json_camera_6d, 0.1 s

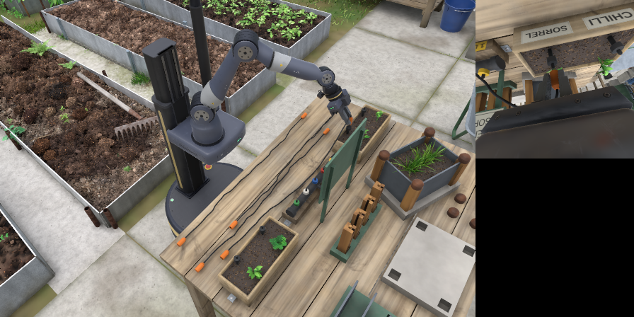R 469 -162 1537, 55 74 39, 51 -67 53, 17. Base. Camera 1220, -6 -66 -75
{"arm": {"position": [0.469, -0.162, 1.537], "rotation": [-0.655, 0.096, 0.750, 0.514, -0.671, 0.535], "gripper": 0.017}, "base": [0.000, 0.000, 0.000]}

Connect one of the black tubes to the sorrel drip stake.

{"arm": {"position": [0.469, -0.157, 1.542], "rotation": [-0.655, 0.095, 0.750, 0.514, -0.671, 0.534], "gripper": 0.000}, "base": [0.000, 0.000, 0.000]}
